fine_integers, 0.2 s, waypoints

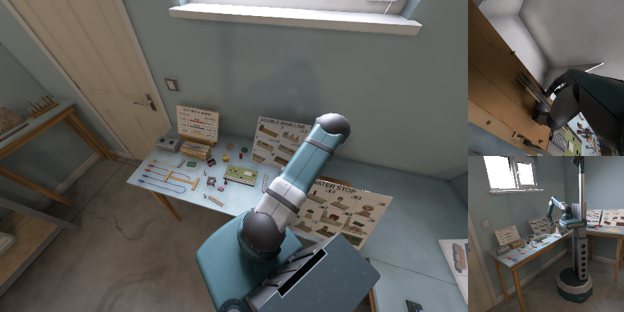R 186 -420 80, 23 17 -96, -60 80 0, 9, tips 22 30 106, 19 62 108, 6 45 63. Base. Camera 1 131 858, 53 -34 -78, -54 -84 0
18552,-41957,7963,-9128,27194,1245,895,2233,2959,10601,1898,6215,10841,635,4491,6255,0,0,0

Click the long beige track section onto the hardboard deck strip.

18991,-41435,7547,-9140,27247,1332,0,2033,5059,9501,2317,3811,9242,632,4493,6245,-11,0,-7
